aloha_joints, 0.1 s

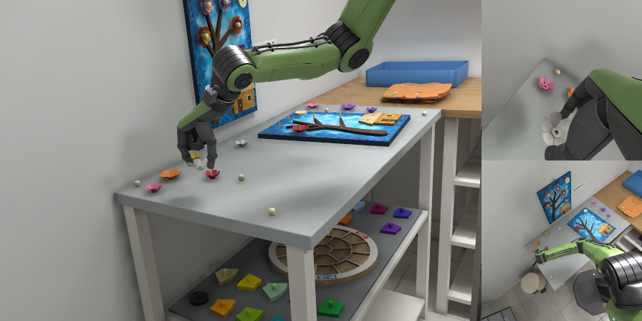R joints -1 34 95 -80 70, 439 -450 72, 0 0 -100, 43 -90 0, 26, tips 15 18 124, 15 73 125, 6 44 72, -10 40 64. Torso joints 811. Base. Camera 815 411 379, -46 -83 -32, -85 51 -10
[-0.014, 0.599, 1.667, -1.395, 1.216, 0.27, 0.015, 0.018, 0.124, 0.015, 0.073, 0.125, 0.006, 0.044, 0.072, -0.010, 0.040, 0.064, 0.811, 0.000, 0.000, 0.000]

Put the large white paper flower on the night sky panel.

[-0.016, 0.601, 1.667, -1.393, 1.218, 0.23, 0.015, 0.020, 0.124, 0.015, 0.071, 0.125, 0.006, 0.044, 0.072, -0.010, 0.040, 0.064, 0.811, 0.000, 0.000, -0.040]
